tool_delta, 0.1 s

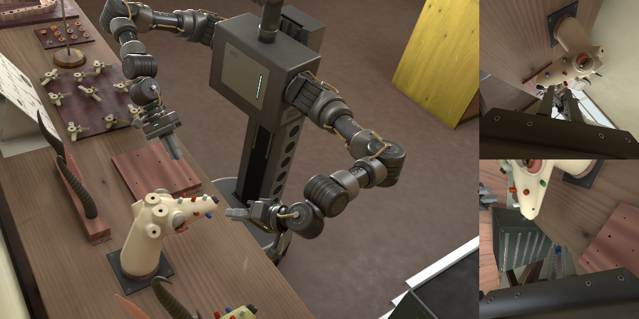R -65 975 1027, 51 69 -51, -75 65 12, 10. L 108 921 764, -75 51 42, -63 -74 -22, 19. Base. Camera 1162, 9 68 72, 99 -13 0

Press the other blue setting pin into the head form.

R527480541514515495490 L500500500 B500500500
